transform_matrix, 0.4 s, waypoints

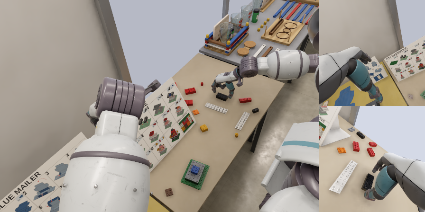R 550 -392 40, 0 0 -100, 100 7 0, 50, tips 21 10 153, 21 106 155, 9 54 92. L 520 328 506, 0 0 -100, -100 0 0, 119, tips 22 14 152, 30 -130 154, 6 -130 154. Base. Camera 110 517 1052, 50 -46 -74, -76 -64 -12
right matrix: -0.067 0.998 0.003 0.550 0.998 0.067 0.001 -0.392 0.001 0.003 -1.000 0.040; gripper: 0.050; thumb: 0.021 0.010 0.153; index: 0.021 0.106 0.155; middle: 0.009 0.054 0.092
left matrix: -0.002 -1.000 0.004 0.520 -1.000 0.002 0.003 0.328 -0.003 -0.004 -1.000 0.506; gripper: 0.119; thumb: 0.022 0.014 0.152; index: 0.030 -0.130 0.154; middle: 0.006 -0.130 0.154
base: 0.000 0.000 0.000

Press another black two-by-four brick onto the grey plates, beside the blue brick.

right matrix: -0.063 0.998 0.004 0.550 0.998 0.063 0.000 -0.392 0.000 0.004 -1.000 0.029; gripper: 0.040; thumb: 0.021 0.017 0.153; index: 0.021 0.102 0.155
